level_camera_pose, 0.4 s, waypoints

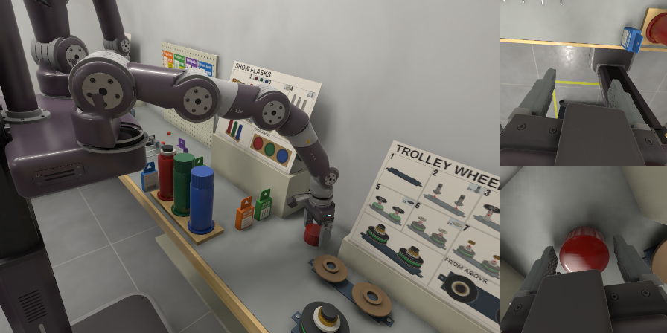R 272 568 681, 12 99 4, 31 0 -95, 84. L -430 327 981, 0 100 -1, 57 -1 -82, 78. Base. Camera 598, 5 46 89, 99 -10 0
R568642420512599504531500405084 L393582495500600499557499418078 B500500500

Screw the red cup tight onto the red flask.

R568641420512599504531500405052
